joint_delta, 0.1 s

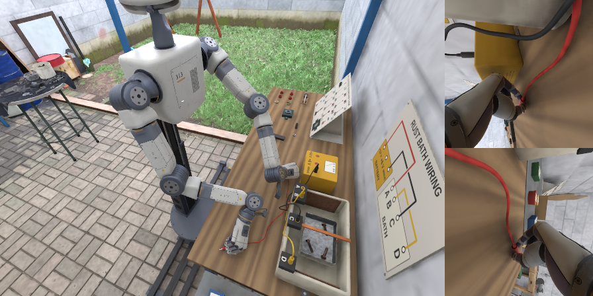R joints 21 8 -29 63 -33 -104 56, 460 -316 14, -56 -45 -70, 63 -77 0, 2, tips 15 35 124, 16 59 125, 7 44 68, -10 41 60, -21 40 54. L joints 55 -3 -110 37 35 -91 78, 552 178 13, -34 63 -70, -87 -48 -1, 2, tips 15 -34 124, 16 -58 126, 7 -44 67, -10 -40 60, -21 -40 54. Torso joints 907. Base. Camera 647 -582 891, -39 60 -69, 86 50 -5

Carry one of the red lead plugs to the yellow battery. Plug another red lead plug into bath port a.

R483509507561500486500498t501506498i501494498m500500498r500500498l500500498 L515555531616484466533498t501493498i501507497m500500497r500499498l500499498 B500500500
